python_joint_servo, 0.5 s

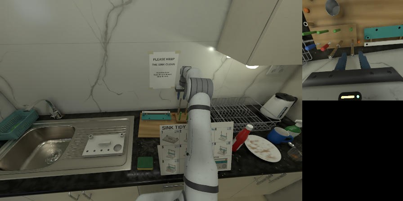R joints 13 50 58 0 72 -8, 737 -156 1092, 0 0 -100, 8 100 0, 34. Torso joints 589. Base. Camera 10 143 1634, 79 -6 -61, -8 -100 0
arm.servo_j([0.226, 0.866, 1.008, -0.002, 1.263, -0.143])
arm.gripper.move(0.034)
torso.move(0.589)
base.move(0.000, 0.000, 0.000)

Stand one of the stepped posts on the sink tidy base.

arm.servo_j([0.227, 0.894, 1.068, -0.002, 1.175, -0.144])
